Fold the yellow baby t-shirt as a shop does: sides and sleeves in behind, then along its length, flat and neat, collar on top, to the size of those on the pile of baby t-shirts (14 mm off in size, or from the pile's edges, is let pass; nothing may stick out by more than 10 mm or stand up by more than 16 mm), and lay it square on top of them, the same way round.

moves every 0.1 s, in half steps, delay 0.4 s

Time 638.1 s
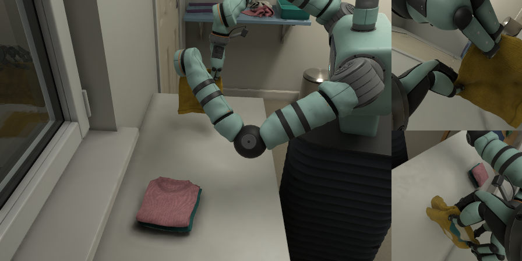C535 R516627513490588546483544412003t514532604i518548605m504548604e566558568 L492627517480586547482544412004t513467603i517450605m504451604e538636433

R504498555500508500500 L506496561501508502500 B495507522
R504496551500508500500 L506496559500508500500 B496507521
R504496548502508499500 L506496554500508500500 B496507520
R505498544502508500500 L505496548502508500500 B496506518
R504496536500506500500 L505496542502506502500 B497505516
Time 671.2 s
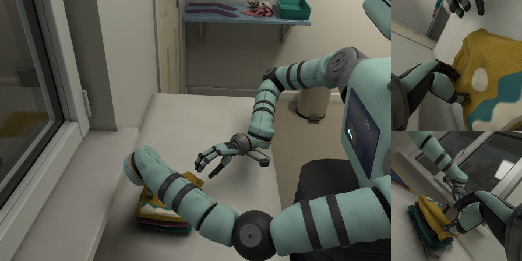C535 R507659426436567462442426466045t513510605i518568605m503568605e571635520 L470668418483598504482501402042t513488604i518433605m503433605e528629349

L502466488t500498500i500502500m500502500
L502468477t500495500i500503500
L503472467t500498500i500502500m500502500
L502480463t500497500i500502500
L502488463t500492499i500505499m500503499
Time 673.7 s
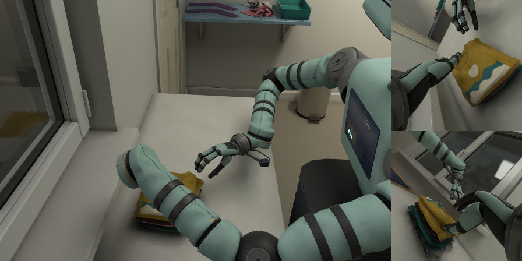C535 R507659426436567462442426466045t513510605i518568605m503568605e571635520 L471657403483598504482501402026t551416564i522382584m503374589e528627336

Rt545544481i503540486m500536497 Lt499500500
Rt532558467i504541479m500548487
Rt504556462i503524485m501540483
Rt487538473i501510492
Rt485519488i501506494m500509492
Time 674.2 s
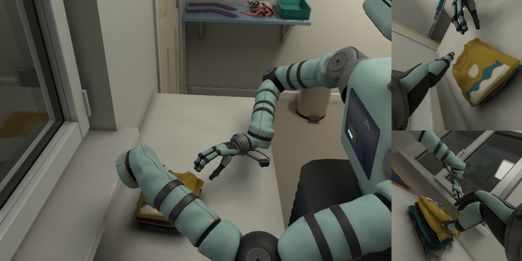C535 R507659426436567462442426466046t537522604i519584603m503577607e571635520 L471657403483598504482501402026t547413563i522379581m503371586e528627336

Rt492506497m500506494 Lt499499500
Rt495502500
R501498496502494500500t497501500m500503497 L502498500502500498500t500500501
R499500494504488497500i500501499 L502502502505498495500
R498500490503486495500m500501499 L501504504509496494500
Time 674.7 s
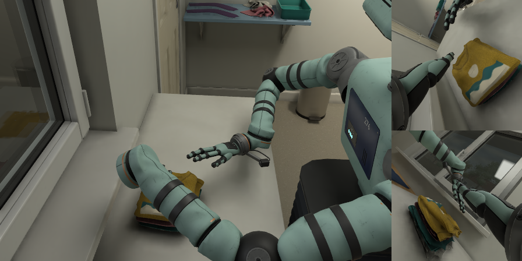C535 R507659426436567462442426466024t550586563i522620583m504625589e571635520 L471657403483598504482501402025t547413562i522379581m503371586e528627336

R496500488503482495500 L501506504513494494500
R496504488503478495500i500499500 L501508504513494494500
R494506487505476493500 L503508504515494493500
R491508485507476493500i500500499 L503512506517494493500
R491508483507474493500i500501499 L501514506517494493500
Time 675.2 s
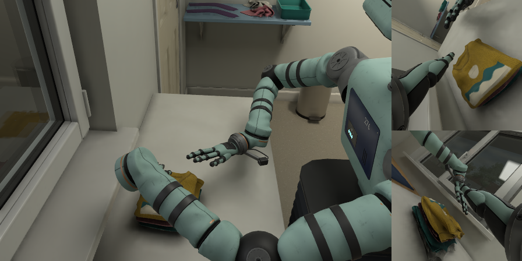C535 R506660424441569458444428460025t546587563i523621581m504628586e569631521 L471658404486599508484506401025t547413563i522379581m503371586e528628336

R489510484507472493500 L501516508517494493500
R489512482507470495500 L501518508519494493500
R489514482507470495500 L501520508519496493500
R487514482507470495500 L501520508519496493500
R483516485509470494500 L501522508519494495500
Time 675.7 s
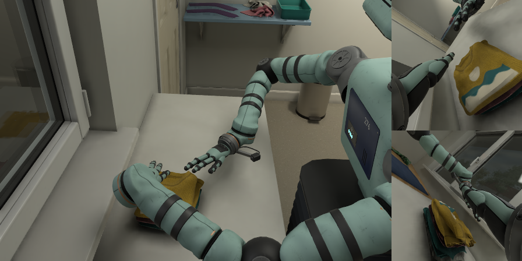C535 R504663420456575450451434443025t546587563i523621581m504629586e562625519 L471662407492597522491522403025t547413563i522379581m503371586e531634337

R483518485509472494500e477514469 L503522508517494495500
R485518484508474497500e481524469 L503522508515496495500
R486518486508476497500e484528466 L501522508516498497500
R484516488506480499500e484526464 L501520508514496498500
R484514490506482499500e484520464 L503518508512496498500
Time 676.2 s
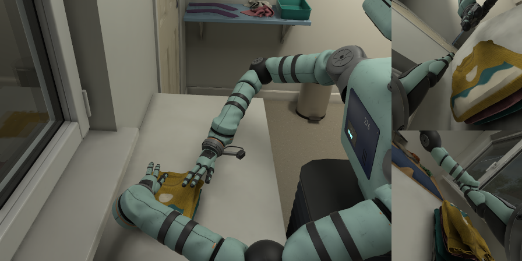C535 R500668415475580446466441427025t546587563i523621581m504629586e556625513 L470668410497592539498539408025t547413563i522379581m503371586e534639340

R488514490506484499500e485518468 L503514504510498498500
R492510491504488499500e487514472 L503510504508498499500
R497504494502494500500e493508483 L502506502
R500498498e499504492
L504496499
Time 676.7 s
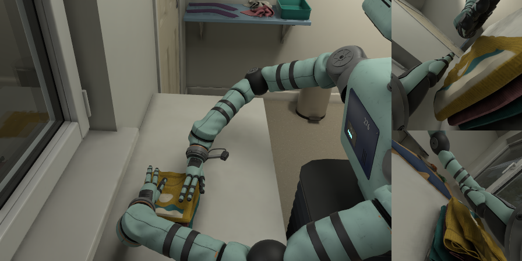C535 R496674412488584447481446418025t546587563i523621581m504629586e552631505 L470674412498586551502551414025t547413563i522379581m503371586e536643344

hold
hold
hold
hold
R502496502
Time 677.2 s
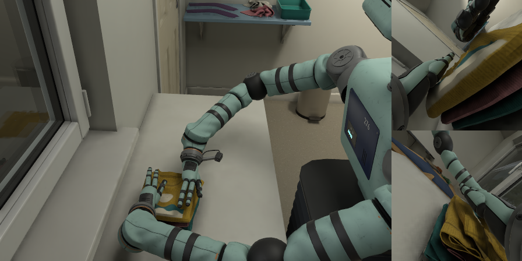C535 R495675411491585448484447417025t546587563i523621581m504629586e551632503 L470676413498585553502553415025t547413563i522379581m503371586e536643345

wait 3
R502500500502500500500 L502498498
R502504500504500499500 L502502498498500500500
R502506502506500499500 L504504497494500499500
R502508502506500499500 L504506497494500499500
R502512502506500499500 L504510497494500501500
R504514501 L504512497
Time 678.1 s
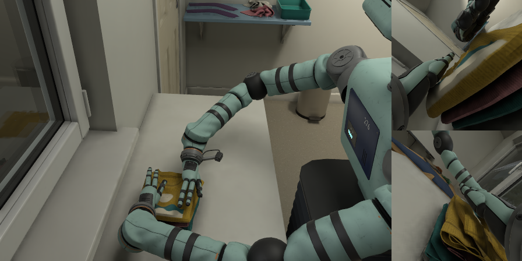C535 R495676412491586449484448416025t546587563i523621581m504629586e551632503 L470676412498585552502553415025t547413563i522379581m503371586e536643345

R502516500504500499500 L504514497496500501500
R502516500 L504514499
R502516500 L504514499
R502514502502500502500 L504512499498500500500
R502512500 L502510498
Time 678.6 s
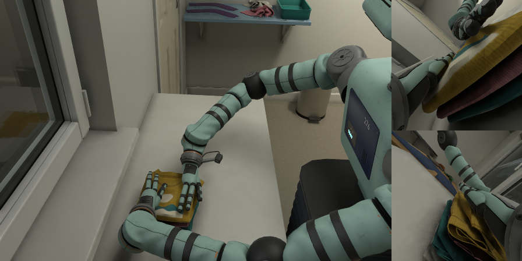C535 R495680412492588453484452414025t546587563i523621581m504629586e550632502 L470680412499587549502549413025t547413563i522379581m503371586e536642345

R502510500 L502508498t500500499
hold
hold
L504498499
hold
